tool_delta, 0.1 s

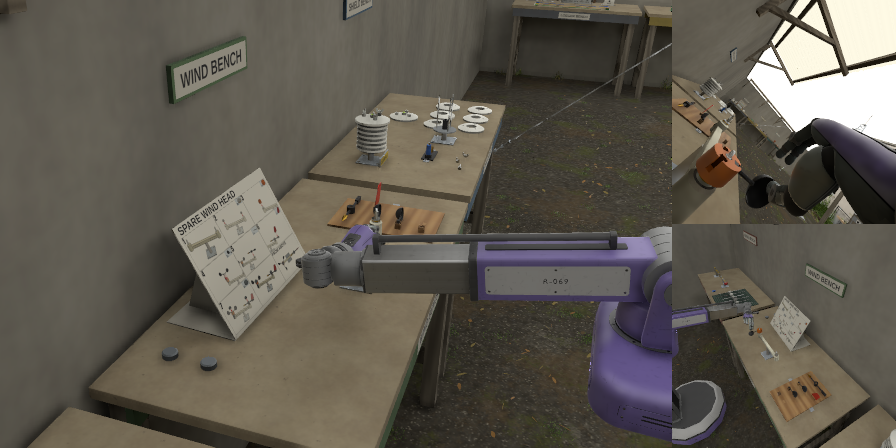R 100 750 1391, 49 67 55, 32 -73 61, 32, tips 15 24 122, 24 71 123, 6 71 122, -8 31 77, -18 31 69. Base. Camera 938, 1 44 90, 100 -2 0

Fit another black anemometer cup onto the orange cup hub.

R505510491503504496501t500500500i500500500m500499500r500500500l500500501 B500500500
